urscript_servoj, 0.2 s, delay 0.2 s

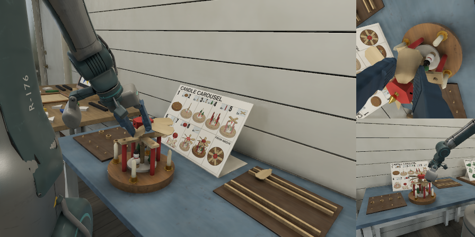R joints -34 -9 135 -39 35 26, 410 148 192, 53 -8 -85, -48 79 -38, 34. Torso joints 59. Base. Camera -73 -248 442, 84 44 -31, 48 -87 7
servoj([-0.5945, -0.1615, 2.3627, -0.6765, 0.6167, 0.4575])
rq_move(158)
set_torso([0.059])
set_base([0.000, 0.000, 0.0000])

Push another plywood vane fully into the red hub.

servoj([-0.5888, -0.1635, 2.3603, -0.6536, 0.6215, 0.4173])
rq_move(118)
